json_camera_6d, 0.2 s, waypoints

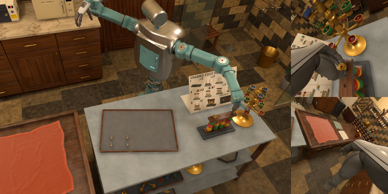R -427 -531 1721, -7 66 75, -64 54 -54, 96, tips 15 -12 123, 21 106 124, 4 106 125. L 607 97 1685, -15 74 66, -57 48 -67, 24, tips 15 -27 125, 24 -66 125, 6 -66 126. Base. Camera 2281, 7 -66 -75
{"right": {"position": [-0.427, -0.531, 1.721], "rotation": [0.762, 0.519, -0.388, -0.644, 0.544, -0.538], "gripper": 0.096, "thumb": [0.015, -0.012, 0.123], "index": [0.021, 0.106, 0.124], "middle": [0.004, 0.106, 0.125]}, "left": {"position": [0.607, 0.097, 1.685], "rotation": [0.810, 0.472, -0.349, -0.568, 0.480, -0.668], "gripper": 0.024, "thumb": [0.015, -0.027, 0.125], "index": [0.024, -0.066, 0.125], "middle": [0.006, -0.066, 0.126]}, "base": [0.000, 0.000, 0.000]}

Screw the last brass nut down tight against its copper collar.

{"right": {"position": [-0.427, -0.531, 1.721], "rotation": [0.762, 0.519, -0.388, -0.644, 0.544, -0.538], "gripper": 0.096, "thumb": [0.015, -0.012, 0.123], "index": [0.021, 0.106, 0.124], "middle": [0.004, 0.106, 0.125]}, "left": {"position": [0.607, 0.097, 1.684], "rotation": [0.794, 0.487, -0.364, -0.589, 0.467, -0.659], "gripper": 0.008, "thumb": [0.015, -0.029, 0.124], "index": [0.024, -0.062, 0.125], "middle": [0.006, -0.064, 0.126]}, "base": [0.000, 0.000, 0.000]}
